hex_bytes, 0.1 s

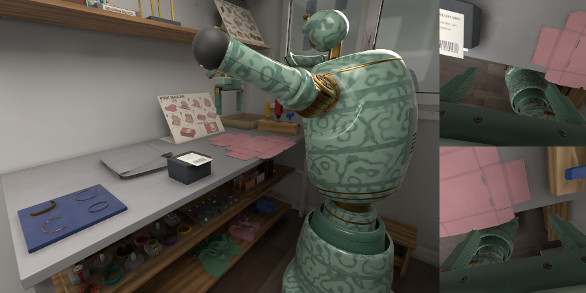R 373 114 1188, 1 100 0, 67 -1 74, 110. L 36 105 816, 0 100 1, 67 -1 74, 110. Base. Camera 338, -1 30 95, 100 2 0

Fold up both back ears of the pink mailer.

80080080080080080000080080080080080080000082A7F1818
